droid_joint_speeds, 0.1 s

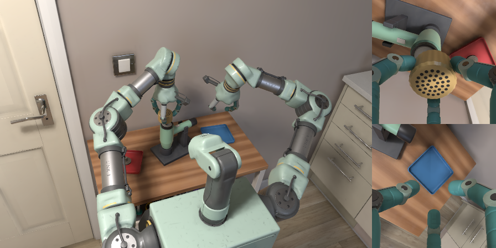R joints 115 51 -84 112 -132 121 -87, 512 -272 1065, 44 -6 -90, 22 -96 18, 42, tips 0 -29 147, 25 14 146, -25 14 147. L joints 104 -2 -70 62 -145 144 162, 534 -54 1049, 5 -2 -100, -89 46 -5, 48, tips 0 30 145, 28 -17 146, -29 -17 146. Torso joints 251. Base. Camera -346 254 1821, 69 -31 -66, -36 -93 6

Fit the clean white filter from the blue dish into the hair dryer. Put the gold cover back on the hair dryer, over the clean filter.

[0.01, 0.05, -0.01, 0.03, -0.03, -0.02, 0.00, 0.71, 0.000, 0.000, 0.000, 0.000, 0.000, 0.000, 0.000, 0.000, 0.000, 0.01, -0.12, -0.23, -0.31, 0.26, -0.17, 0.01, 0.77, 0.000, 0.000, 0.000, 0.000, 0.000, 0.000, 0.000, 0.000, 0.000, 0.000, 0.000, 0.000, 0.00]
